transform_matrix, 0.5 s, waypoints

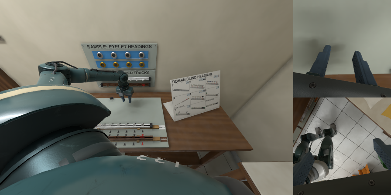R 267 -329 489, 0 0 -100, 0 -100 0, 110. L 400 505 92, 1 0 -100, -43 90 -1, 41. Base. Head 40 43. Camera 93 53 613, 56 47 -68, 64 -77 0
right matrix: 1.000 0.000 -0.002 0.267 0.000 -1.000 -0.004 -0.329 -0.002 0.004 -1.000 0.489; gripper: 0.110
left matrix: -0.901 -0.435 0.008 0.400 -0.435 0.901 -0.004 0.505 -0.005 -0.007 -1.000 0.092; gripper: 0.041
base: 0.000 0.000 0.000
head: 0.697 0.749

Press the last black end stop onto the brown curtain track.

right matrix: 1.000 0.000 -0.002 0.267 0.000 -1.000 -0.005 -0.329 -0.002 0.005 -1.000 0.489
left matrix: -0.600 -0.800 0.002 0.413 -0.800 0.600 -0.001 0.632 0.000 -0.002 -1.000 0.092
head: 0.695 0.748
